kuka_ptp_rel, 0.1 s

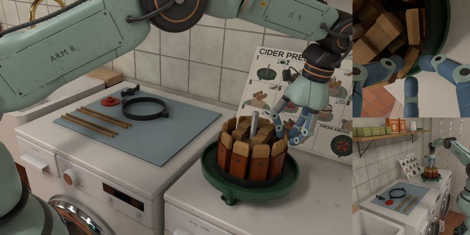R joints 40 55 49 9 81 30, 504 -389 158, -5 16 -99, 31 -94 -17, 22, tips 0 -19 147, 16 10 147, -17 10 147. Torso joints 313. Base. Camera -161 -502 523, 74 49 -46, 55 -83 1

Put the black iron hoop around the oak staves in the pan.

PTP_REL {A1 0.00, A2 -0.78, A3 -1.07, A4 -0.03, A5 1.83, A6 0.27}
GRIP(22.4)
